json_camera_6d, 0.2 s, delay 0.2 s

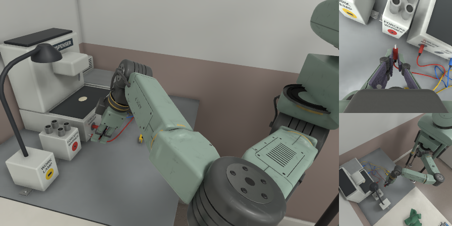R -211 68 666, -51 63 58, -9 -71 70, 10. Base. Camera 503, 8 -84 -53
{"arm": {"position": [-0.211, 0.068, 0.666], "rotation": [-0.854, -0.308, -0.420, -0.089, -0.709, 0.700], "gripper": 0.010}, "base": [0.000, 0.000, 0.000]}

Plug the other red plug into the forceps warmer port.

{"arm": {"position": [-0.228, 0.089, 0.656], "rotation": [-0.961, -0.275, 0.024, 0.209, -0.666, 0.716], "gripper": 0.000}, "base": [0.000, 0.000, 0.000]}
